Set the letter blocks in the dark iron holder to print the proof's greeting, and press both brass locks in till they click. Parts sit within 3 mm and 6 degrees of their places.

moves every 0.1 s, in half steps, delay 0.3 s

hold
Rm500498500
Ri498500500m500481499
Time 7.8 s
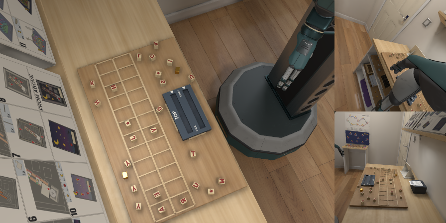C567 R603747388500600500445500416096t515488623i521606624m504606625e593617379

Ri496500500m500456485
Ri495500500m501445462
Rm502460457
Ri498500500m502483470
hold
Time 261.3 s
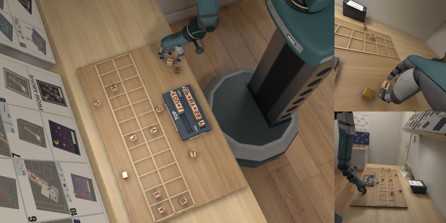C567 R508792425495598479403500523020t515522625i515571626m506543574e532653433

R500500500t500507500i500494500
hold
Ri500494500
Rt500505500i500494500
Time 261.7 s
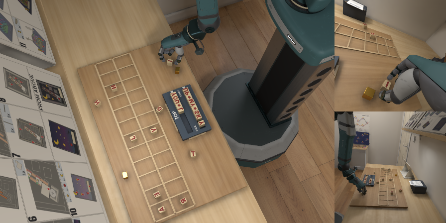C567 R508792425495598479403500523020t515523625i515571626m506543574e531654433

Rt500505500i500494500
Rt500505500i500494500
Rt500503499i500496499m500500499
Rm500500498
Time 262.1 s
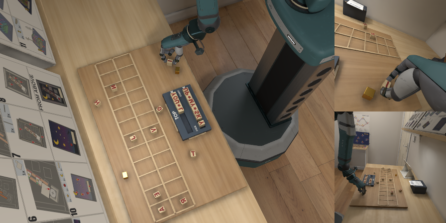C567 R508792425495598479403500523008t515530625i516563626m506543574e531654433

R500496500m500500497
R501478498500498500500
R501458490502496501500
R507454463502488501500
R512460433503478499500
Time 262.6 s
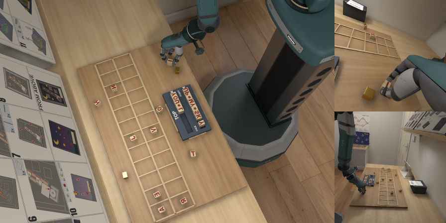C567 R508791425495598479403500523008t515530625i515562626m506543572e532654433

R515474412503472499500
R518484403503468499500
R519488399502468501500
R519490397502468501500
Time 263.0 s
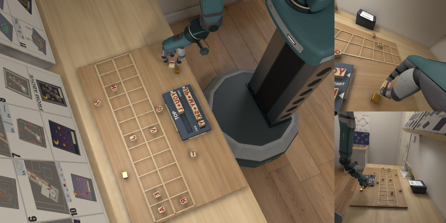C567 R510783416498598480401500511008t515530625i515562626m506543572e537645428

R520498395502468501500
R519504397502468501500
R521508400502470501500
R521512404502472501500
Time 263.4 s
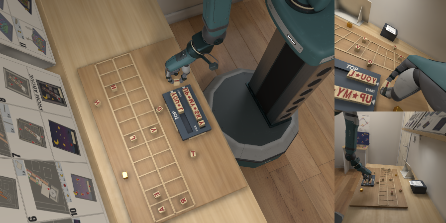C567 R514780395502598483401500488008t515530625i515562626m506543572e542641414

R518514422502478501500
R511514445500486500500
R507510471500494500500
R504504489
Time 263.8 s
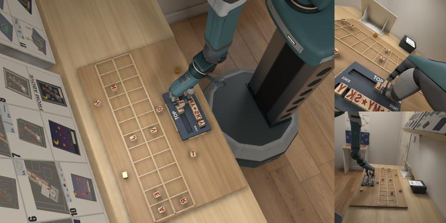C567 R518783375505599486406500467008t515530625i515562626m506543572e547643400

hold
R501498498500500500500
R500500500
R503508499
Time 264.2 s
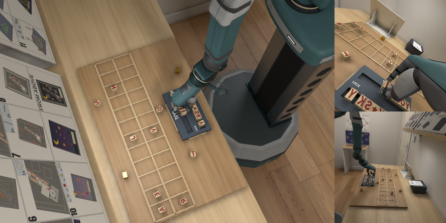C567 R519784370506599486407500462008t515530625i515562626m506543572e548645396

R503514497499498502500
R501514496
R500512500
R501510503
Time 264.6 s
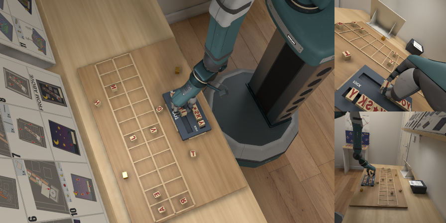C567 R520785370506599486408500462008t515530625i515562626m506543572e548646395

R500508500
R500508500
R500508500
R499510502
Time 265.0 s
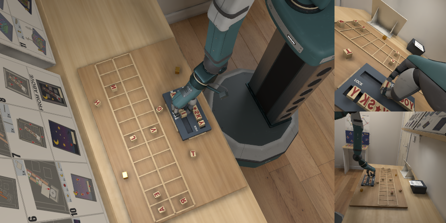C567 R520788369505599486408499461008t515530625i515562626m506543572e547648394

R499510502
R498506506
R498504508502500501500
R498502508
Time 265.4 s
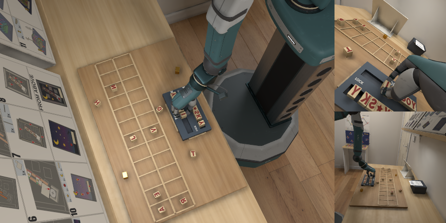C567 R520790369505599486408499461008t515530625i515562626m506543572e546650394

Rt500502499m500500499
Rt500501500i500499500
Rt500499500i500501500m500500501
Rt500497500i500503500m500500501
